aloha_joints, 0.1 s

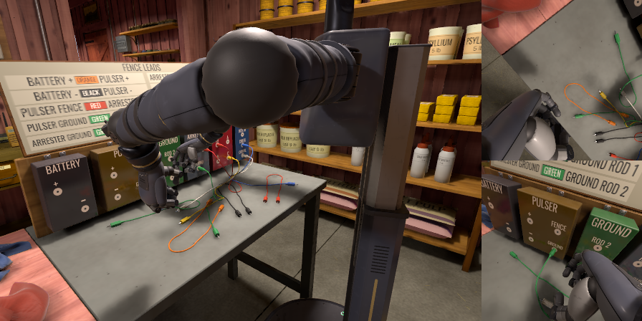R joints 84 20 -111 108 -150 70 -44, 528 23 139, 14 40 -91, 94 -34 0, 17, tips 17 25 106, 17 69 108, 6 43 74, -10 40 66, -22 39 60. L joints 94 78 -111 111 -70 65 -89, 407 275 194, -27 -83 -48, -28 -41 87, 17, tips 17 -25 107, 17 -69 108, 7 -44 75, -10 -41 66, -21 -39 59. Torso joints 782. Base. Camera 89 818 471, 26 -91 -31, -96 -27 -2
[1.647, 1.369, -1.930, 1.932, -1.230, 1.131, -1.560, 0.18, 0.017, -0.025, 0.107, 0.017, -0.069, 0.108, 0.007, -0.044, 0.075, -0.010, -0.041, 0.066, -0.021, -0.039, 0.059, 1.462, 0.354, -1.941, 1.883, -2.618, 1.218, -0.761, 0.18, 0.017, 0.025, 0.106, 0.017, 0.069, 0.108, 0.006, 0.043, 0.074, -0.010, 0.040, 0.066, -0.022, 0.039, 0.060, 0.782, 0.000, 0.000, 0.000]

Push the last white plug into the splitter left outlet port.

[1.647, 1.369, -1.930, 1.930, -1.229, 1.131, -1.562, 0.17, 0.017, -0.025, 0.107, 0.017, -0.069, 0.108, 0.007, -0.044, 0.075, -0.010, -0.041, 0.066, -0.021, -0.040, 0.059, 1.442, 0.347, -1.950, 1.865, -2.639, 1.209, -0.754, 0.18, 0.017, 0.025, 0.106, 0.017, 0.069, 0.107, 0.006, 0.044, 0.075, -0.010, 0.041, 0.066, -0.022, 0.039, 0.060, 0.782, 0.000, 0.000, 0.000]
